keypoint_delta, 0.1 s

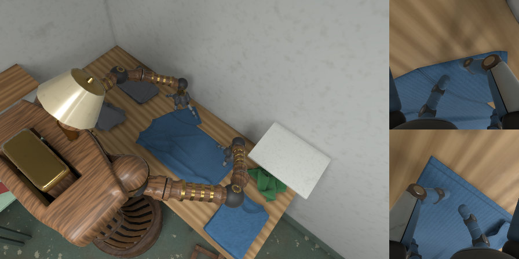R 334 1658 690, -1 100 0, -78 -1 -63, 31, tips 0 -25 179, 146 0 157, 0 25 179, -146 0 158. L -6 1679 1135, 0 100 0, 64 0 77, 32, tips 0 26 179, 146 0 157, 0 -25 179, -146 0 158. Base. Camera 2520, 5 87 49, 100 -6 0

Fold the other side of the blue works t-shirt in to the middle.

R505501506500501498497501502t500500500i500500500m500500500r500500500 L500501500500499500501500500t500500500i500500500m500500500r500500499 B500500500
